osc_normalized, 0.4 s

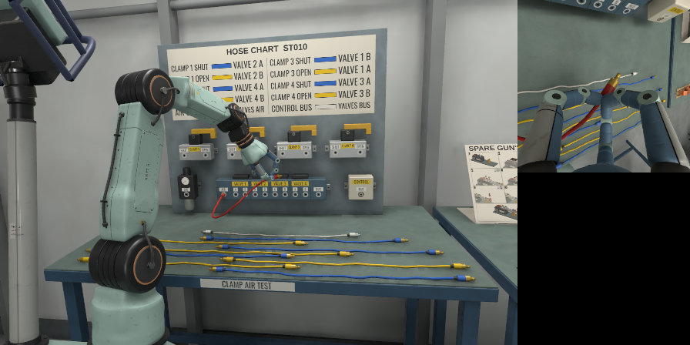R 475 -252 205, 28 -47 -84, -58 -78 24, 1, tips 0 -11 133, 5 1 129, -4 8 134. Base. Camera -706 -402 463, 97 16 -19, 15 -99 -4

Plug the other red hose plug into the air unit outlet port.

[0.020, 0.577, 0.112, -0.030, -0.031, 0.366, 1.00, 0.000, 0.000, 0.000, -0.004, -0.006, -0.002, 0.007, -0.005, -0.004, 0.000, 0.000, 0.000]
